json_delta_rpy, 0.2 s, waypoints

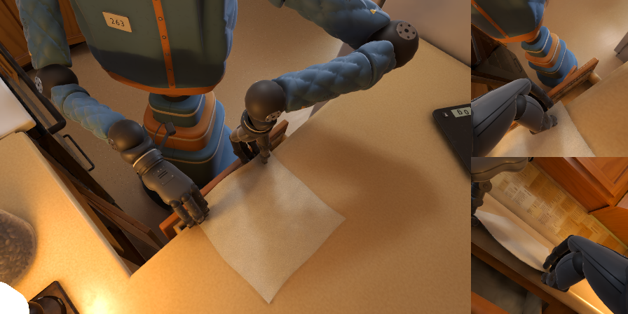R 507 224 923, 33 47 -82, 47 67 58, 8, tips 17 34 124, 24 58 125, 6 59 125, -13 56 121. L 345 338 925, 30 41 -86, 49 70 51, 7, tips 17 -35 123, 25 -59 124, 6 -58 124, -13 -54 121. Camera 685 311 1551, -46 -4 -89, -18 98 4

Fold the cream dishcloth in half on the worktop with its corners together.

{"right": {"position": {"x": 0.0, "y": -0.5, "z": 1.4}, "rotation": {"roll": -0.8, "pitch": 0.6, "yaw": 0.0}, "grip": 0.00, "thumb": {"thumb_x": 0.0, "thumb_y": 4.0, "thumb_z": 0.0}, "index": {"index_x": -0.5, "index_y": -5.0, "index_z": 0.0}, "middle": {"middle_x": 0.0, "middle_y": -6.3, "middle_z": -0.5}, "ring": {"ring_x": 0.0, "ring_y": -5.5, "ring_z": 0.0}}, "left": {"position": {"x": -0.1, "y": 0.4, "z": 0.6}, "rotation": {"roll": -0.4, "pitch": 0.7, "yaw": 0.0}, "grip": 0.00, "thumb": {"thumb_x": 0.0, "thumb_y": -4.0, "thumb_z": 0.0}, "index": {"index_x": 0.0, "index_y": 4.0, "index_z": 0.0}, "middle": {"middle_x": 0.0, "middle_y": 5.0, "middle_z": 0.0}, "ring": {"ring_x": 0.0, "ring_y": 5.0, "ring_z": 0.0}}}
